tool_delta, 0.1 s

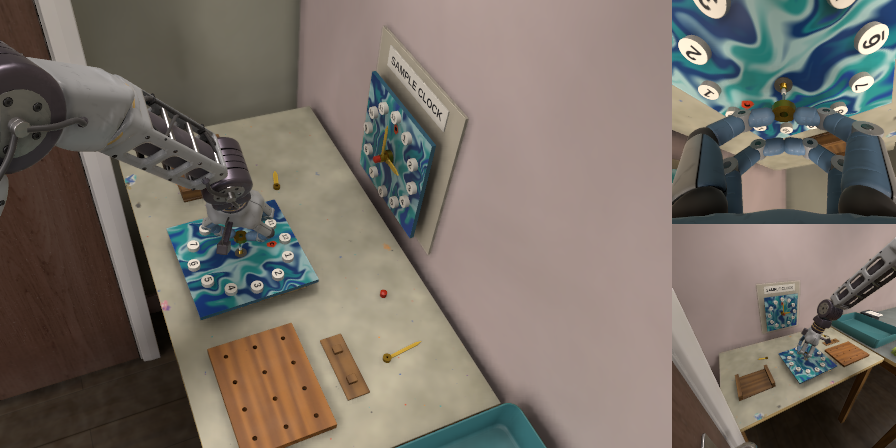R -108 848 774, 5 91 40, -99 0 12, 18, tips 19 -17 131, 18 18 131, -18 6 130, -18 -6 130. Base. Camera 1723, 5 73 68, 100 -7 0

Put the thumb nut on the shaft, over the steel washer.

R504500497500500500485t500506497i500492496m500494497r500507496
